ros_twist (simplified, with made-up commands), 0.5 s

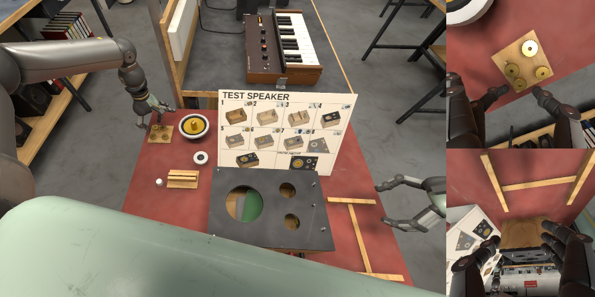R 363 -370 964, -6 57 -82, -99 -11 0, 70, tips 0 -45 145, 23 44 147, 0 43 147, -23 43 147. L 556 414 849, -1 1 -100, -92 40 2, 39, tips 0 29 145, 23 -100 132, 0 -27 146, -23 -102 129. Base. Camera 122 15 1474, 52 12 -85, 23 -97 0

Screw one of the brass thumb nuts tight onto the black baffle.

right_twist: {linear: {x: 0.000, y: 0.000, z: 0.000}, angular: {x: 0.00, y: 0.00, z: 0.00}}
right_gripper: {position: 0.071}
right_thumb: {thumb_x: 0.000, thumb_y: 0.000, thumb_z: 0.000}
right_index: {index_x: 0.000, index_y: 0.000, index_z: 0.000}
right_middle: {middle_x: 0.000, middle_y: 0.000, middle_z: 0.000}
right_ring: {ring_x: 0.000, ring_y: 0.000, ring_z: 0.000}
left_twist: {linear: {x: 0.000, y: 0.000, z: -0.035}, angular: {x: 0.00, y: 0.00, z: 0.00}}
left_gripper: {position: 0.039}
left_thumb: {thumb_x: 0.000, thumb_y: 0.000, thumb_z: 0.000}
left_index: {index_x: 0.000, index_y: 0.000, index_z: 0.000}
left_middle: {middle_x: 0.000, middle_y: 0.000, middle_z: 0.000}
left_ring: {ring_x: 0.000, ring_y: 0.000, ring_z: 0.000}
cmd_vel: {linear: {x: 0.000, y: 0.000}, angular: {z: 0.000}}
